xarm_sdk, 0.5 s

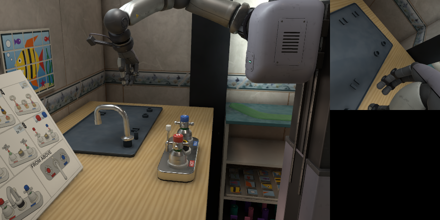R 490 -89 192, 2 17 -99, -31 -94 -16, 24, tips 12 21 104, 19 58 105, 6 59 105, -8 34 56. Base. Camera 350 882 396, 2 -96 -29, -100 -2 1
arm.set_servo_cartesian([490.0, -89.1, 192.1, -170.6, 1.9, -17.8])
arm.set_gripper_position(257)
arm.move_thumb(12.4, 21.4, 104.1)
arm.move_index(19.5, 58.2, 105.2)
arm.move_middle(5.5, 58.6, 104.9)
arm.move_ring(-8.2, 33.6, 55.7)
base.move(0.0, 0.0, 0.0)

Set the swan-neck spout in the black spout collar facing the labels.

arm.set_servo_cartesian([516.3, -23.6, 177.1, -163.1, 3.3, -17.1])
arm.set_gripper_position(275)
arm.move_thumb(12.4, 19.8, 104.3)
arm.move_index(19.5, 58.7, 105.4)
arm.move_middle(5.7, 59.2, 104.9)
arm.move_ring(-8.2, 33.6, 55.9)
base.move(-0.1, 0.0, 0.0)
